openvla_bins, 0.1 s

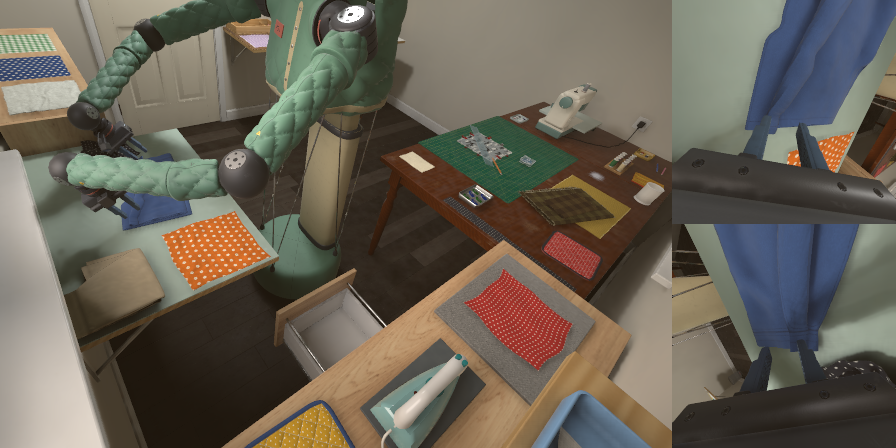R -748 -269 1275, 37 40 84, -77 64 4, 36. L -656 -43 1068, 25 50 83, 82 -57 9, 36. Base. Camera 1663, 16 -71 -69

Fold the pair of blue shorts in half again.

130 126 126 122 121 134 84 129 125 128 123 121 133 84 128 128 128
